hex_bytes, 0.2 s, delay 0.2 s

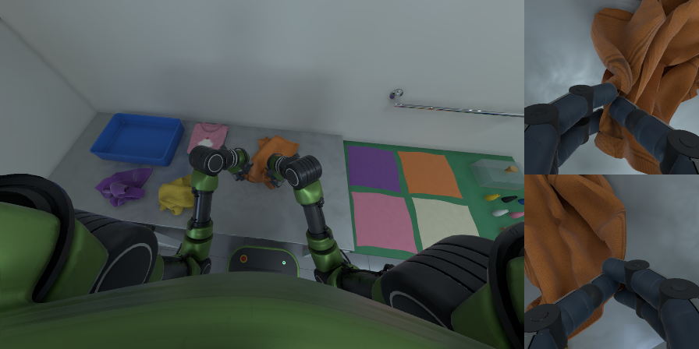R 43 630 317, -10 99 14, 62 17 -77, 0, tips 0 -2 146, 12 2 147, -12 8 147. L -70 633 341, 13 98 12, 77 -17 62, 0, tips 0 6 147, 12 -5 147, -12 -6 147. Base. Head 5 62. Camera 784, 0 88 47, 100 0 0

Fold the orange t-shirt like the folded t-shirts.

75D8DD8EE7C37D3801FFF8008008008008008008008008007537548E48407CF80CFFF800800800800800800800800800800800800800800
